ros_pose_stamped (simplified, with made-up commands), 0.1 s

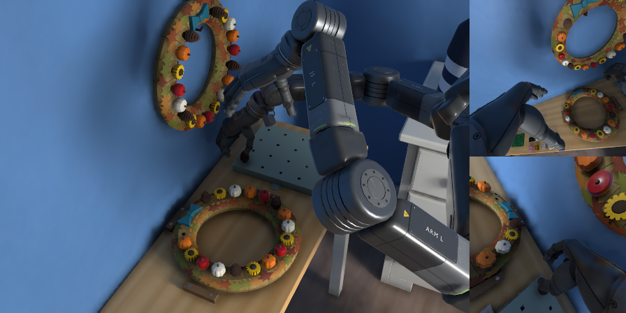R 634 -296 107, 0 0 -100, 96 26 0, 37, tips 15 21 124, 24 72 126, 6 73 125, -10 40 66, -21 39 60. L 500 -13 481, 0 0 -100, -100 0 0, 96, tips 15 12 123, 21 -106 124, 4 -106 125, -13 -107 122, -28 -104 102. Base. Camera 315 853 1139, 21 -72 -66, -97 -23 -5
right_pose: {position: {x: 0.6341, y: -0.2959, z: 0.1068}, orientation: {x: 0.607, y: 0.795, z: 0.001, w: 0.002}}
right_gripper: {position: 0.0372}
right_thumb: {thumb_x: 0.0150, thumb_y: 0.0206, thumb_z: 0.1241}
right_index: {index_x: 0.0238, index_y: 0.0724, index_z: 0.1256}
right_middle: {middle_x: 0.0058, middle_y: 0.0731, middle_z: 0.1253}
right_ring: {ring_x: -0.0098, ring_y: 0.0401, ring_z: 0.0658}
right_little: {little_x: -0.0215, little_y: 0.0392, little_z: 0.0597}
left_pose: {position: {x: 0.5001, y: -0.0133, z: 0.4814}, orientation: {x: 0.707, y: -0.707, z: -0.001, w: 0.000}}
left_gripper: {position: 0.0960}
left_thumb: {thumb_x: 0.0151, thumb_y: 0.0120, thumb_z: 0.1231}
left_index: {index_x: 0.0211, index_y: -0.1057, index_z: 0.1242}
left_middle: {middle_x: 0.0040, middle_y: -0.1062, middle_z: 0.1253}
left_ring: {ring_x: -0.0125, ring_y: -0.1069, ring_z: 0.1216}
left_little: {little_x: -0.0281, little_y: -0.1044, little_z: 0.1022}
base: {forward: 0.0000, left: 0.0000, turn_left: 0.000}

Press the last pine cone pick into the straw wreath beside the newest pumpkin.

right_pose: {position: {x: 0.6251, y: -0.3348, z: 0.0922}, orientation: {x: 0.608, y: 0.794, z: 0.000, w: 0.001}}
right_gripper: {position: 0.0377}
right_thumb: {thumb_x: 0.0151, thumb_y: 0.0205, thumb_z: 0.1241}
right_index: {index_x: 0.0238, index_y: 0.0723, index_z: 0.1256}
right_middle: {middle_x: 0.0058, middle_y: 0.0734, middle_z: 0.1253}
right_ring: {ring_x: -0.0099, ring_y: 0.0401, ring_z: 0.0659}
right_little: {little_x: -0.0210, little_y: 0.0395, little_z: 0.0597}
left_pose: {position: {x: 0.5003, y: -0.0131, z: 0.4813}, orientation: {x: 0.707, y: -0.707, z: -0.001, w: 0.000}}
base: {forward: 0.0000, left: -0.0001, turn_left: 0.000}
